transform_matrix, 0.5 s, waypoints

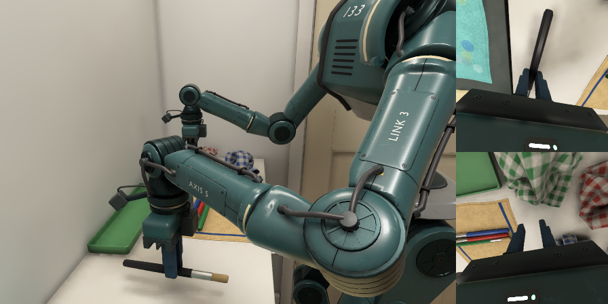R 501 -222 867, -1 0 -100, 9 -100 0, 30. L 430 256 837, 0 1 -100, -11 -99 -1, 14. Base. Camera 278 697 1208, 11 -94 -32, -99 -12 0
right matrix: 0.996 0.086 -0.013 0.501 0.086 -0.996 -0.005 -0.222 -0.013 0.003 -1.000 0.867; gripper: 0.030
left matrix: 0.994 -0.112 -0.002 0.430 -0.112 -0.994 0.010 0.256 -0.004 -0.010 -1.000 0.837; gripper: 0.014
base: 0.000 0.000 0.000

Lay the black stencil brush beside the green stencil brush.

right matrix: 0.996 0.086 -0.013 0.501 0.086 -0.996 -0.004 -0.222 -0.013 0.003 -1.000 0.867
left matrix: 0.769 -0.639 -0.003 0.432 -0.639 -0.769 0.011 0.167 -0.009 -0.006 -1.000 0.846; gripper: 0.010
